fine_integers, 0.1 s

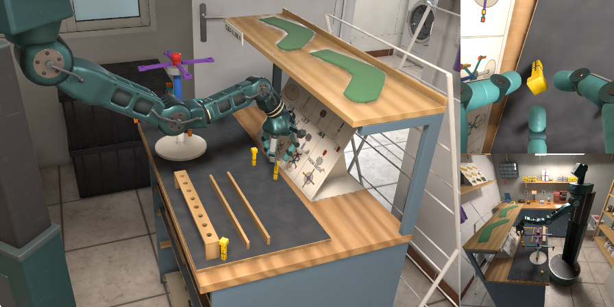R 572 -355 91, 0 0 -100, -59 81 0, 37, tips 0 -27 152, 23 13 152, -23 13 152. Base. Camera -600 -793 834, 77 39 -51, 46 -89 1
57236,-35474,9121,9687,-29874,-23,3700,0,-2685,15224,2314,1336,15235,-2325,1342,15230,0,0,0

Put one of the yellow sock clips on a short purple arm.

57184,-35465,8036,9564,-29932,7,3503,0,-2529,15179,2085,1206,15187,-2095,1212,15182,1,0,0
